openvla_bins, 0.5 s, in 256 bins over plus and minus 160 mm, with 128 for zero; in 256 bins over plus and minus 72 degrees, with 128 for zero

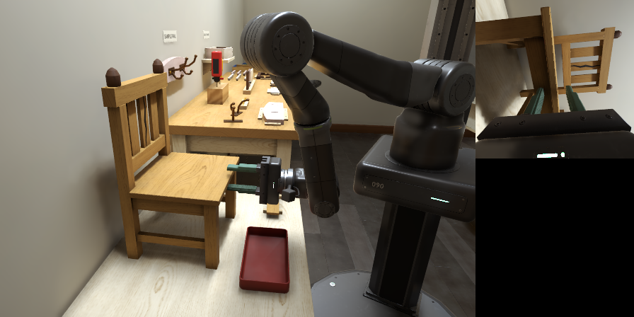R -14 49 825, -99 -7 16, 1 -93 -36, 44. Base. Camera 531, 1 -93 -37

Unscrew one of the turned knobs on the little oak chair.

142 127 125 127 129 126 102 128 128 128
